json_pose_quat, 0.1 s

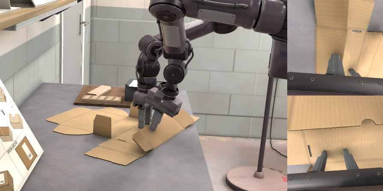R 565 -12 875, 1 0 -100, 1 100 0, 40. L 480 95 910, 32 -1 -95, 95 -1 32, 0. Base. Camera -140 1432 1412, 43 -87 -26, -89 -46 5
{"right": {"position": [0.565, -0.012, 0.875], "rotation": [0.005, 0.006, 1.000, 0.001], "gripper": 0.040}, "left": {"position": [0.480, 0.095, 0.910], "rotation": [0.116, 0.701, 0.695, 0.111], "gripper": 0.000}, "base": [0.000, 0.000, 0.000]}

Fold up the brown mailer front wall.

{"right": {"position": [0.561, -0.012, 0.860], "rotation": [-0.001, 0.000, 1.000, 0.003]}, "left": {"position": [0.488, 0.096, 0.890], "rotation": [0.113, 0.698, 0.698, 0.111]}}
